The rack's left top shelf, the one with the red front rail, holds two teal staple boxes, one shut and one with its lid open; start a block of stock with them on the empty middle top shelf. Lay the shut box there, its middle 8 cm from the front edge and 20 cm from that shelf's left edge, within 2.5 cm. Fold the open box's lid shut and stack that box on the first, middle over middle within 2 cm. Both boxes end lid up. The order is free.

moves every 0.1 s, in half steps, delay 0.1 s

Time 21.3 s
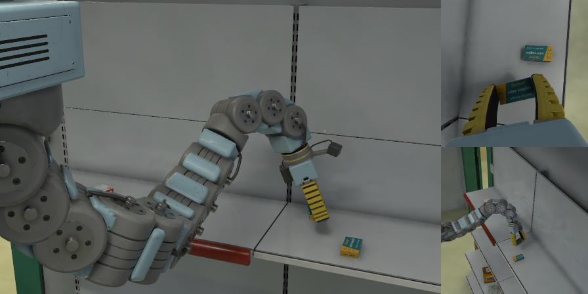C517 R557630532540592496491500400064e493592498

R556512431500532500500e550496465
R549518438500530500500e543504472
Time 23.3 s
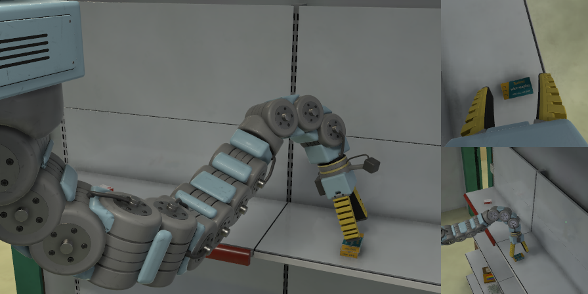C517 R571629515537592485463500407083e507587489

R493442504e522430471
R494462500e519446473
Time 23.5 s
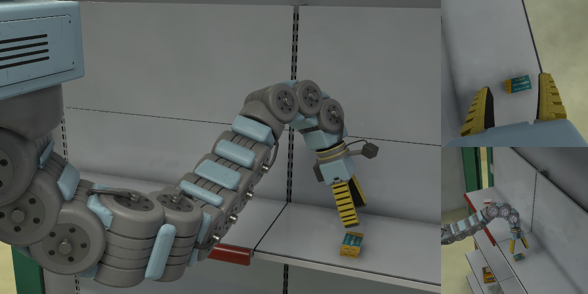C517 R570622515538591485463500407083e509580485

R496480499e513468482
hold
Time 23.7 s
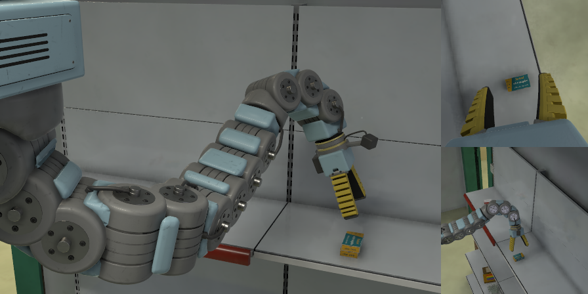C517 R570619515537591485463500407083e511576483

R499498499
hold
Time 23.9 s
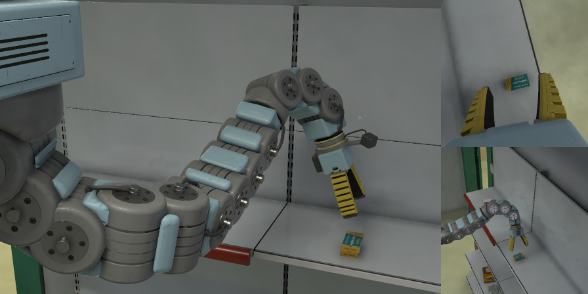C517 R570619515537592485463500407083e511575483

hold
hold
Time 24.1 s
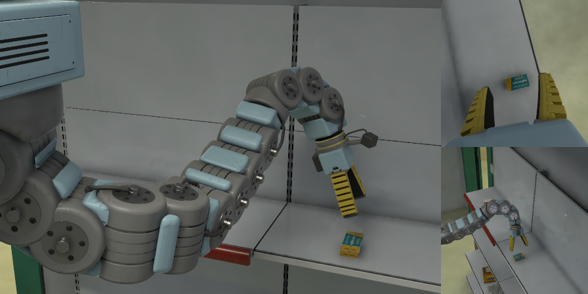C517 R570619515537592485463500407083e511575483

hold
hold
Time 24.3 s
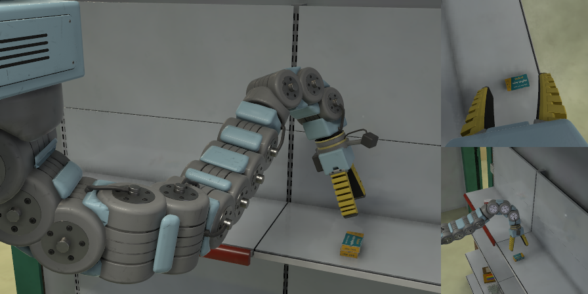C517 R570619515537592485463500407083e511575483

hold
hold
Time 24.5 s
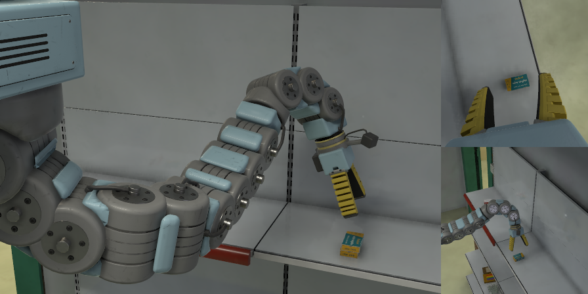C517 R570619515537592485463500407083e511575483

hold
hold
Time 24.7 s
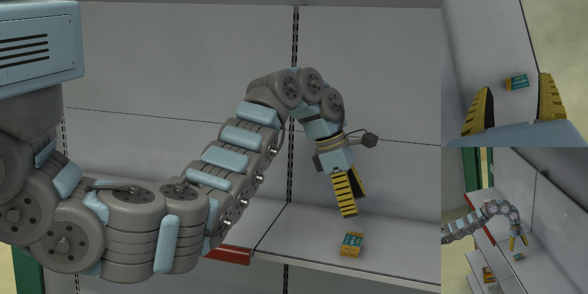C517 R570619515537592485463500407083e511575483

done
